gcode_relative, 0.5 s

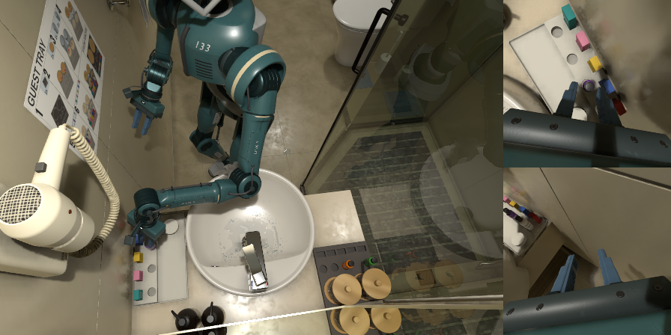R 369 -42 982, 66 14 -74, 20 -98 0, 35. L 568 294 924, 37 10 -92, 28 -96 1, 32. Base. Camera 458 641 1912, -29 -30 -91, -76 64 3

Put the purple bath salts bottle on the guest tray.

T2 G91 G1 X7.6 Y-3.9 Z-9.4 A-0.1 B0.0 C-0.5 S31.6
